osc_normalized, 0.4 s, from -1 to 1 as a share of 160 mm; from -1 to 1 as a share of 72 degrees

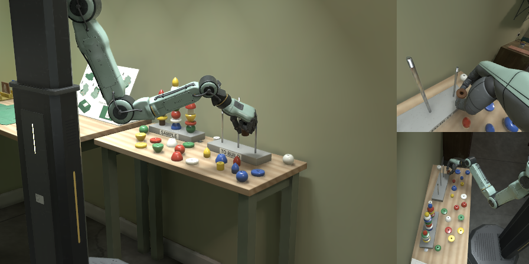R 496 -447 140, 40 16 -90, 40 -92 1, 12, tips 19 34 148, 21 77 150, 8 54 77, -13 50 68. Camera -1238 -1545 738, 76 59 -28, 61 -79 0

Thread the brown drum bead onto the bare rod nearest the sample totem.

[0.077, 0.542, 0.246, 0.001, 0.002, -0.032, 1.00, 0.000, 0.000, 0.000, 0.000, 0.000, 0.000, 0.000, 0.000, 0.000, 0.000, 0.000, 0.000]
